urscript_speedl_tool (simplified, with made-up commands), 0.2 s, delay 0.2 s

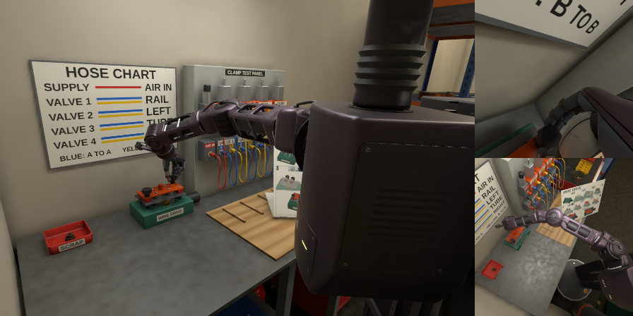R -226 376 925, 0 100 0, 36 0 93, 24, tips 11 19 104, 20 55 105, 5 57 105, -8 33 52, -17 33 47. Base. Camera 497, 1 30 95, 100 -4 0

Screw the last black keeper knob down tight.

speedl(in_tool([-0.002, 0.003, -0.001, 0.00, 0.00, 0.00]), a=5)
rq_move(224)
set_thumb([0.007, -0.001, 0.001])
set_index([0.000, 0.000, 0.000])
set_middle([0.000, 0.000, 0.000])
set_ring([0.000, 0.002, -0.007])
set_little([0.000, 0.000, -0.005])
set_base([0.000, 0.000, 0.00])
